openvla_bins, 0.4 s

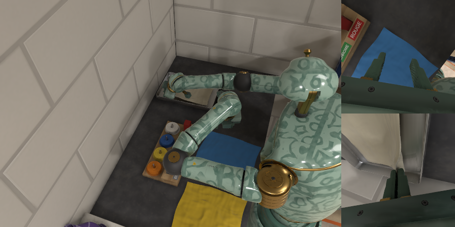R -24 -120 1599, -30 10 95, -28 94 -18, 2. L 227 51 1314, 6 41 91, 100 -3 -5, 50. Base. Camera 1987, -5 -64 -77

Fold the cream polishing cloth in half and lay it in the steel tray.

130 130 133 152 133 122 1 128 128 128 128 128 128 116 128 128 128
